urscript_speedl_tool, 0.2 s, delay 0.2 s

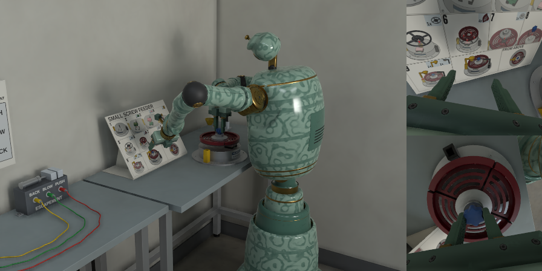R 80 642 2211, -1 100 -1, 73 0 -68, 33. L -202 660 1998, -38 68 63, 86 1 51, 70. Base. Camera 784, 0 29 96, 100 0 0

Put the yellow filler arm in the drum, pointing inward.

speedl(in_tool([0.000, 0.000, 0.000, 0.00, 0.00, 0.02]), a=5) # right
rq_move(147) # right
speedl(in_tool([0.000, 0.000, 0.000, 0.00, 0.00, 0.00]), a=5) # left
rq_move(92) # left
set_base([0.000, 0.000, 0.00])
